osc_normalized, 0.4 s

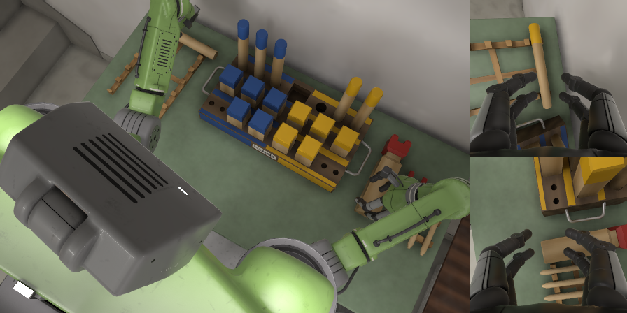R 427 -317 121, 2 44 -90, 99 -16 -5, 52, tips 18 -34 146, 18 34 146, -18 34 146, -18 -34 146. L 611 360 144, 34 24 -91, 93 -22 29, 38, tips 18 27 146, 18 -27 146, -18 -26 146, -18 27 146. Base. Camera 50 -157 1199, 26 17 -95, 50 -87 -2

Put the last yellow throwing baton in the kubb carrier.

[0.000, 0.004, 0.002, 0.000, 0.000, 0.000, 0.17, 0.000, 0.000, 0.000, 0.000, 0.000, 0.000, 0.000, 0.000, 0.000, 0.000, 0.000, 0.000, 0.062, 0.379, -0.288, -0.383, 0.216, 0.149, 0.40, 0.000, 0.000, 0.000, 0.000, 0.000, 0.000, 0.000, 0.000, 0.000, 0.000, 0.000, 0.000, 0.000, 0.000, 0.000]
